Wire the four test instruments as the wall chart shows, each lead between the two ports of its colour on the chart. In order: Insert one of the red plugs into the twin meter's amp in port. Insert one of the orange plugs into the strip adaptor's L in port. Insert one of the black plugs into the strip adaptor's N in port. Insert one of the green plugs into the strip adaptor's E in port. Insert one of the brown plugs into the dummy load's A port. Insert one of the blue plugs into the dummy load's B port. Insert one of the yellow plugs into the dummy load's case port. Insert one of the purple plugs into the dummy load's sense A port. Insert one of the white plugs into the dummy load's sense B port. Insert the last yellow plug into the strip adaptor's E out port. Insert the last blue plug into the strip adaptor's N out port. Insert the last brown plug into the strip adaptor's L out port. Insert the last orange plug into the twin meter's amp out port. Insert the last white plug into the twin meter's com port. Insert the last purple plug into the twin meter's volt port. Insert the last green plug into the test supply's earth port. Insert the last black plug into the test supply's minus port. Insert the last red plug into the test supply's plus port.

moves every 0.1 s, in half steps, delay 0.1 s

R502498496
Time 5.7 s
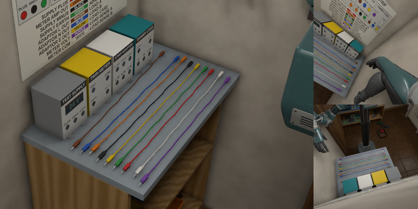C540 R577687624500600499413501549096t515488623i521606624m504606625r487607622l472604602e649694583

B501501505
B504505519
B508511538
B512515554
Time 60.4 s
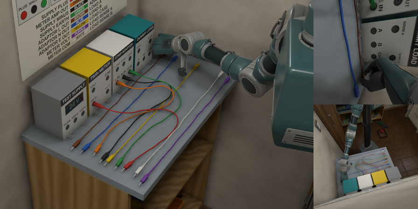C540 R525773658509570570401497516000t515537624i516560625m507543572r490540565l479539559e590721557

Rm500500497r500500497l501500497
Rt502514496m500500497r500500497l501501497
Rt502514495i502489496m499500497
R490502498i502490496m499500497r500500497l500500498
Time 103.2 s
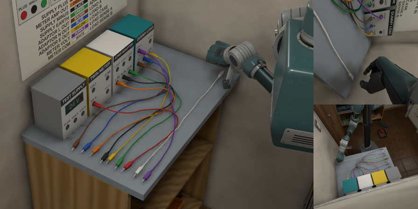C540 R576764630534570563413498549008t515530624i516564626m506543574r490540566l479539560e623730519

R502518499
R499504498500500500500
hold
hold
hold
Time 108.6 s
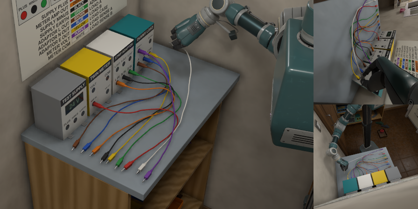C540 R533749635455572553442521422000t515535624i518555626m506545563r490543556l478541551e616707568

R451514527m500500501r500500501
R456502525501494502500t501509498i500490497
R475498514t500511497i501489496
R491496504t500508498i501491497
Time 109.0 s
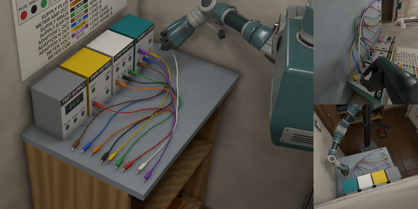C540 R524752640448570548450520416001t517535624i516556626m506545563r490543557l478541551e606705573

R499498498
Rl501500501
hold
hold
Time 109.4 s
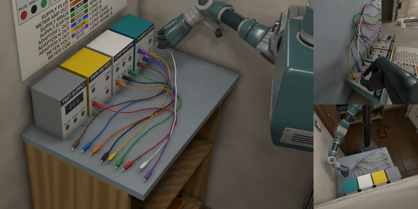C540 R522752641448570548450520416001t517535625i516556626m506545564r490543557l478541552e604704574

hold
hold
R504498494
hold
hold
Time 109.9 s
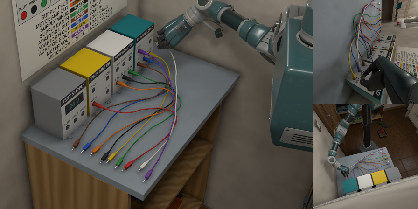C540 R522752641448570548450520416001t517535625i516556626m506545564r490543557l479541552e604705574

R503496497
hold
Rt499508497m500500501
hold
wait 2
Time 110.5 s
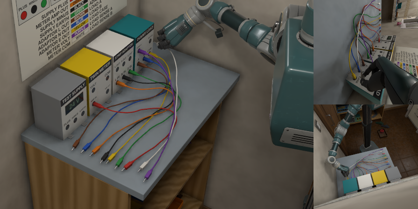C540 R522751641448570548450520416001t516535624i516556626m506545565r490543557l479541552e604705573

hold
R501498497t500509498i502490497
R499496498503492497500i502489496m500500499
R495494498504482494500t500510497l500500499
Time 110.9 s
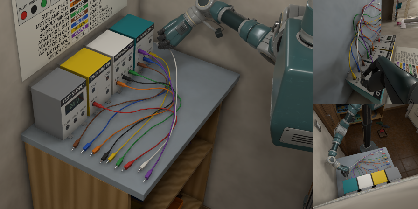C540 R522751641448570548450520416001t515535624i516556626m506545565r490543557l479541552e604705573

R494494501505484496500r499500499
R492496502t501510497m500500499
R492498502
R492496502
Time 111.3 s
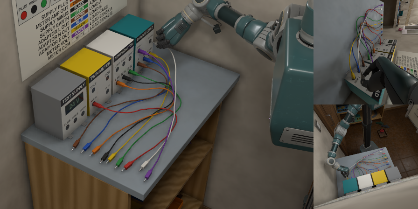C540 R520751641445571545458523412001t515535624i516556626m506545564r489543556l478541551e600702576

R492496502
R490498502t501511497i502488496
R489498505t500513496i502486495
Rt499515495i502484494
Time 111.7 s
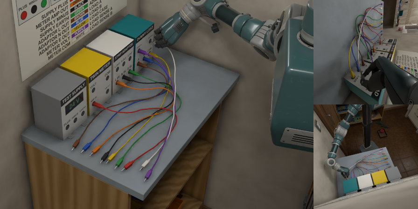C540 R519751642446571545458523412000t517535624i516556626m506545563r489543556l478541551e598701577

R494498501t500517494i503482493
Rt500519493i504481492
Rt500520492i504479491
Ri500478490
